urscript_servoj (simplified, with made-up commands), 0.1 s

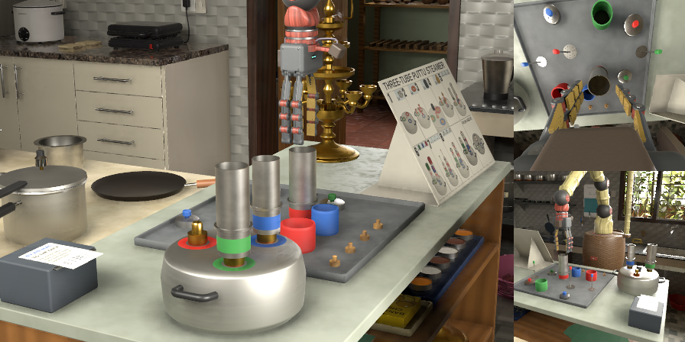R joints -2 20 29 82 0 50 1, 648 19 195, -1 0 -100, 1 -100 0, 70. Torso joints 307. Base. Camera -153 1505 571, 50 -82 -26, -85 -52 -1
servoj([-0.0305, 0.3531, 0.5022, 1.4241, -0.0020, 0.8663, 0.0189])
rq_move(119)
set_torso([0.307])
set_base([0.000, 0.000, 0.0000])

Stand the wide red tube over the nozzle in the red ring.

servoj([-0.0306, 0.3565, 0.5059, 1.4248, -0.0020, 0.8584, 0.0192])
set_base([0.000, 0.000, -0.0001])
